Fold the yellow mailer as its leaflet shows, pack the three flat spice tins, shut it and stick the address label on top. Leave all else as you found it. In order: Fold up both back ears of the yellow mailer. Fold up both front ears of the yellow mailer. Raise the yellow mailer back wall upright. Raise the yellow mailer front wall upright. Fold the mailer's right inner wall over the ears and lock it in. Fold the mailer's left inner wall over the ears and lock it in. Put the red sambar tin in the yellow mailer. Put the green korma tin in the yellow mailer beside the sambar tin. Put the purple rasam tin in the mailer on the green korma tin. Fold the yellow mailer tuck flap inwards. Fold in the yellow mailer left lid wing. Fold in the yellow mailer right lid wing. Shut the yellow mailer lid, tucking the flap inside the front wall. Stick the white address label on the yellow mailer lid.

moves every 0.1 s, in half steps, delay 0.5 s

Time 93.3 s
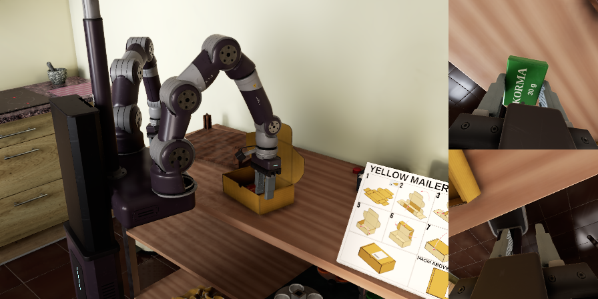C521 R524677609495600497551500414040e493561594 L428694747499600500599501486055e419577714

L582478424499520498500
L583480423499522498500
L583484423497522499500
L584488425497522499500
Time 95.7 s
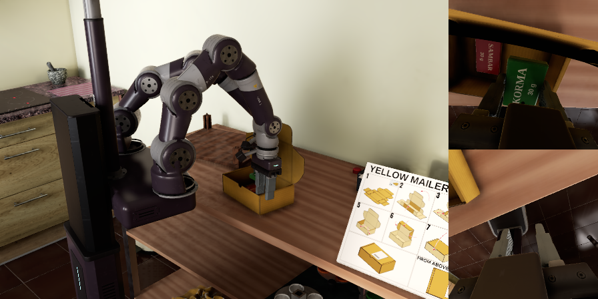C521 R524677608495600497551500414040e493561594 L526684659500600500555501416055e473582659

hold
hold
hold
L497528499
L497556499
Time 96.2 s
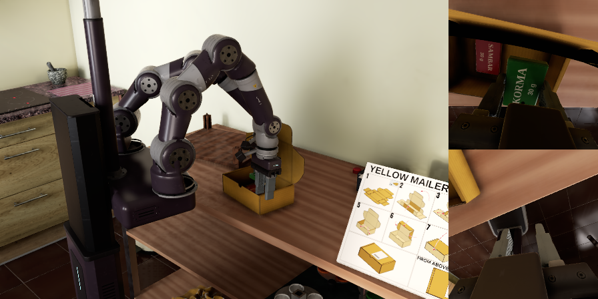C521 R524677608495600497551500414040e493561594 L526684660500600500555500416055e473583659

L497572499
L499570498499502498500
L497564499
L497556499
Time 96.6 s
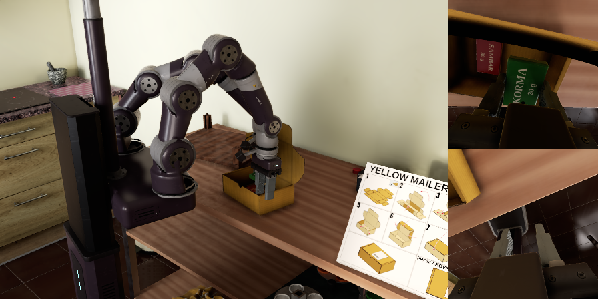C521 R524677608495600497551500414040e493561594 L526684660500600500555500416055e473583659

L497542499
L497530499
L497514499
hold
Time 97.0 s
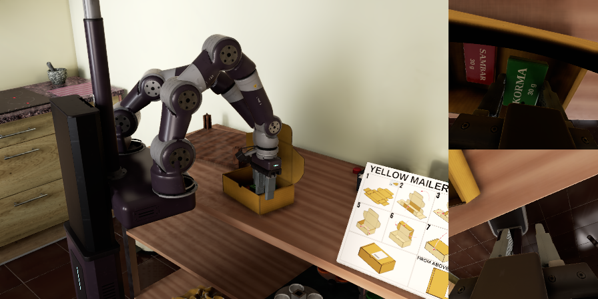C521 R524677608495600497551500414040e493561594 L526698659499600500555500416055e477591659

hold
hold
R497498499500500500539 L498498501500500500521
hold
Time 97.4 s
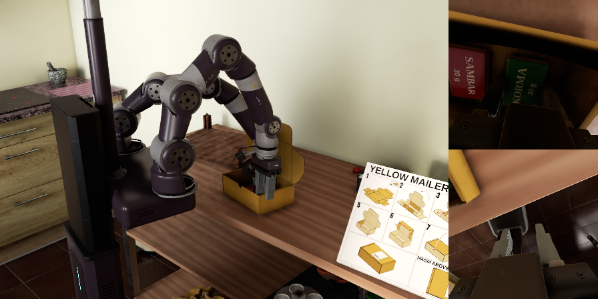C521 R524677608495600497551500414040e493561594 L526708659500600500554500416055e480598659

hold
hold
R519498506501508497500 L498480501
R559498509501522493500 L498446501
R590500511501532488500 L498420501
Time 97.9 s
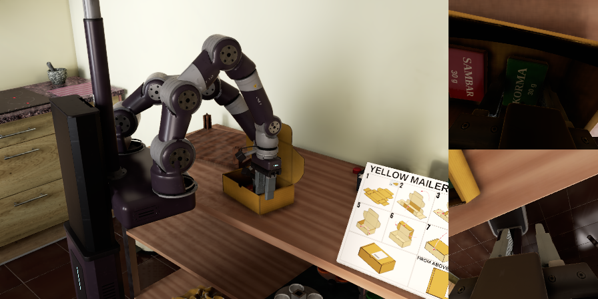C521 R524677608495600497551500414067e493561594 L526708659500600500554500416074e480599659

R600500512500536487500 L497412499
R598500513500536487500 L486416508
R601498514501536486500 L465426523
R600498512501536486500 L442438540499500503500
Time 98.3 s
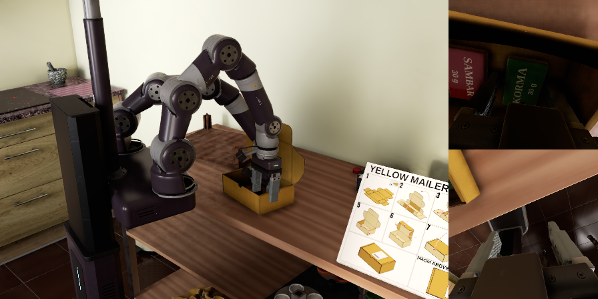C521 R526677608496600497550500413079e494561594 L526707659500600500554500416076e480598659

R600498512500538484500 L426450552497502504500
R600502512500538484500 L418462558
R602506513501536486500 L412472561499502503500
R601512511501536486500 L411480562500502504500
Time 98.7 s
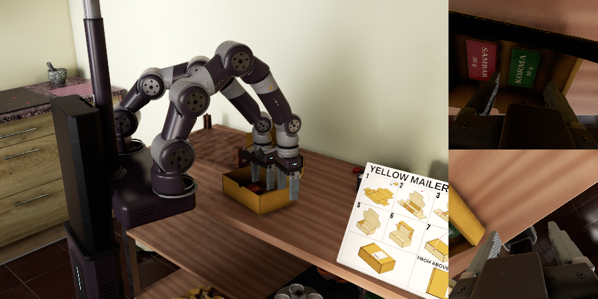C521 R548677611503600498524497403079e504568596 L525688660500600500554500416076e472582660

R601518509500536484500 L410488560
R601524509500536484500 L410494560500502504500
R600530512501536486500 L411496562
R577524508501528488500 L411498562498502505500
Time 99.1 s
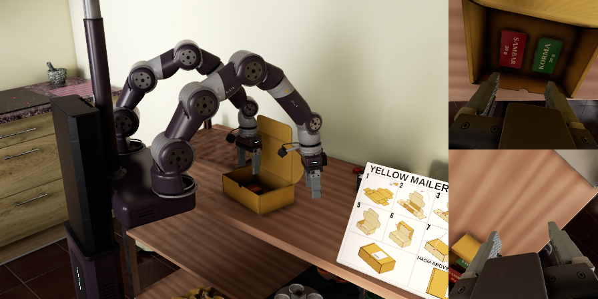C521 R569677613512599496497496400079e514577598 L510679671500600499554499416076e460571667

R539512504 L411500562
R510500501500504496500 L408500561
L405498560499502503500
L425498547
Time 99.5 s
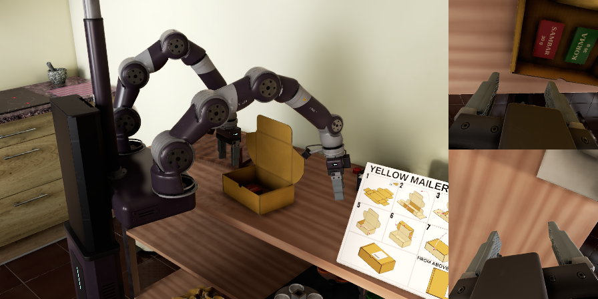C521 R588681615518598493475498403079e522587600 L495677682498600498552499415076e453566671

L461500525
hold
hold
hold
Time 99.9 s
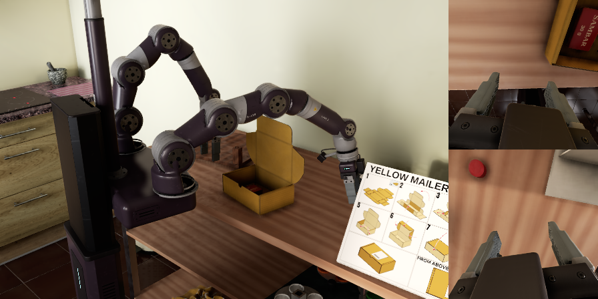C521 R598684616522597491462499407079e527597602 L475677696497600497552499414076e441562679

hold
hold
R496496500 L496498500
hold
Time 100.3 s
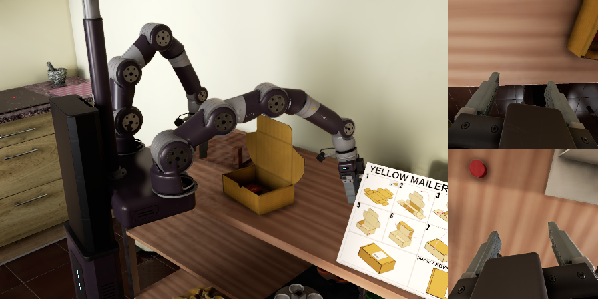C521 R598684617522597491462500407079e527598602 L468677701496600496551499414076e439562681

L497498499
hold
hold
B501497502
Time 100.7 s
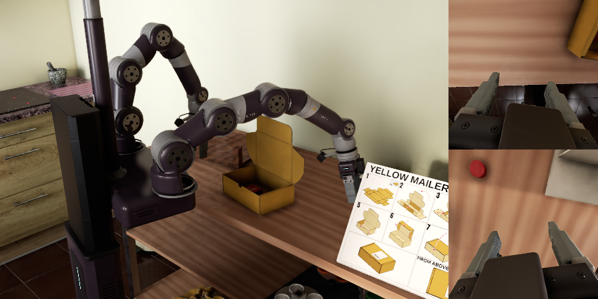C521 R598684617522597491462500407079e526597602 L467677701496600497551499414076e439562681

B502487508
B505473516
B508459524
B510449531
B511442536
B512439538
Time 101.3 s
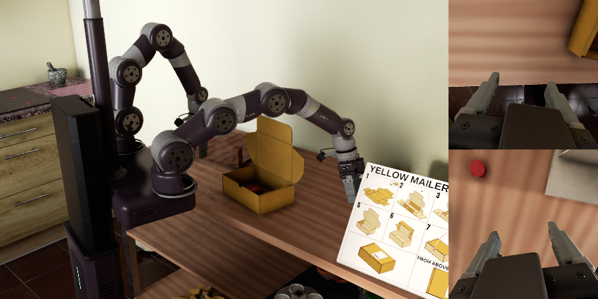C521 R598684617522597491462500407079e527597602 L467677701496600497551499414076e439562680

B513438538
B512443535
B510451530
B507462523
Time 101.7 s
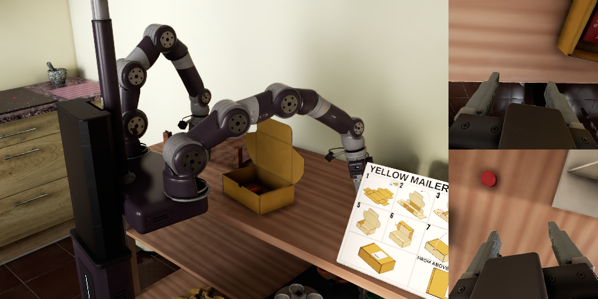C521 R608684617523597492468500405079e538598597 L472677693496600496557499418076e445562670

L492500502500500500500 B505475515
B502489507
L493500504 B501493502
B500485500
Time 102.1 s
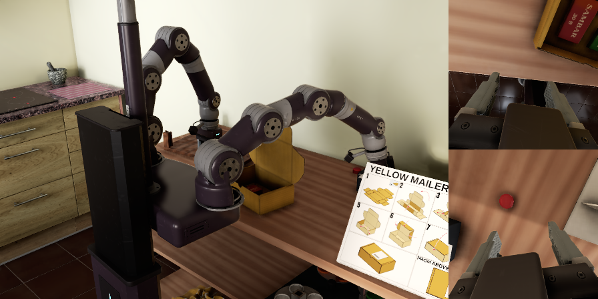C521 R626684618523597495480500402079e559597590 L482677677496600496566500425076e458562651

B500472500
B501461500
B501451499
B501443499
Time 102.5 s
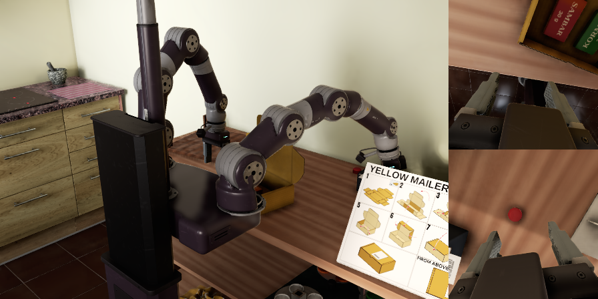C521 R631684619523597496484500401079e564597589 L485677672496600496569500427076e461562647

B501437500
B502433501
B502432500
B502433500
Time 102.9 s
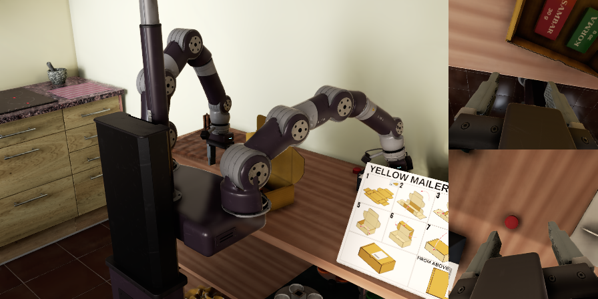C521 R639684611524597496484500401079e576597578 L493677664496600496569500428076e473562635

B501435500
B501439500
B501446500
B501455500
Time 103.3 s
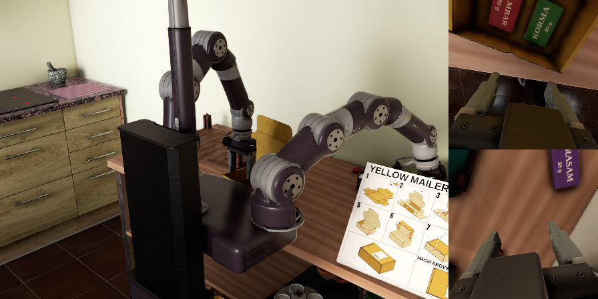C521 R658684592524597496484500401079e595597559 L512677645496600496569500427076e492562616

B501466500
B501477500
B500488500
hold
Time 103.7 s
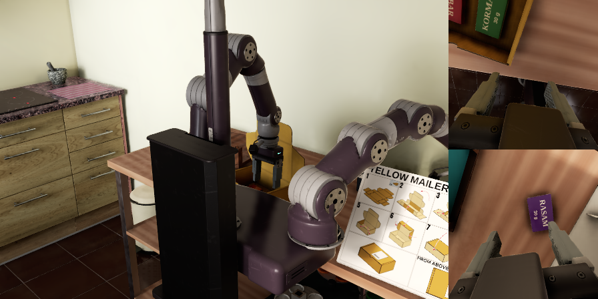C521 R675684574523597496484500401079e609597544 L529677628496600496569500427076e506562602

hold
hold
hold
hold
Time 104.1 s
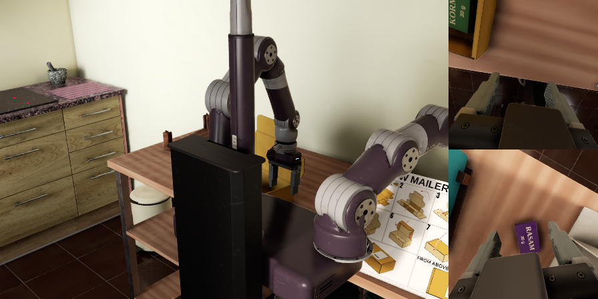C521 R686684563523597496484500401079e619597534 L540677617496600496569500427076e517562591

hold
hold
hold
R475516504502500508495
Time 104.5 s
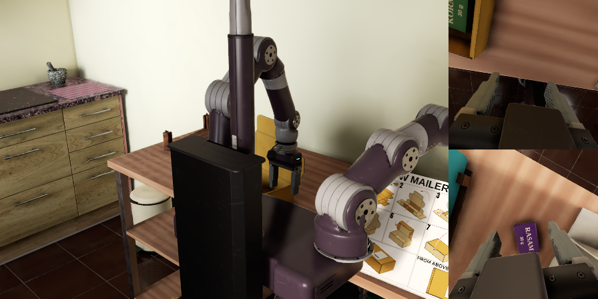C521 R686684563524597496484500401079e620597533 L540677617496600496569500427076e517562590

R455534509503500514500
R446544509503500519500
R450544509502500517500
R463550507502498512500
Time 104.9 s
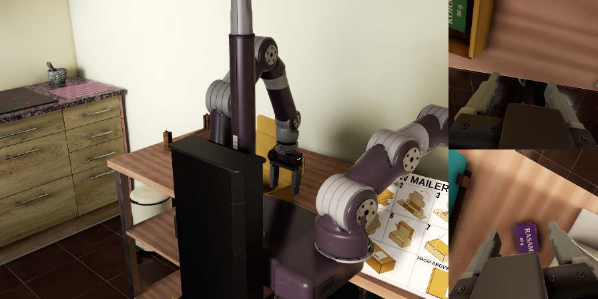C521 R687684563524597496484500401079e620597533 L540677617496600496569500427076e517562590

R477552503502498508500
R490550499
R497544499
R499540498
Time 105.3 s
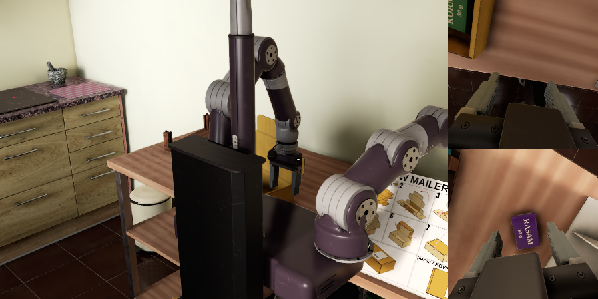C521 R680690565515599497484500401074e620599534 L540677617496600496569500427076e517562590

R499532498
R499518498
hold
hold
